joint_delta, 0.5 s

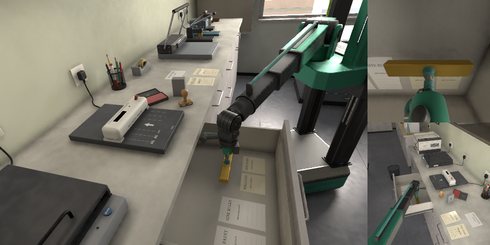R joints -37 81 148 164 0 -81 49, 672 474 68, 0 0 -100, -21 -98 0, 0. Torso joints 551. Camera 881 1060 692, -8 -82 -57, -99 15 -8

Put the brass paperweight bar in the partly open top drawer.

R500472503503500528500500
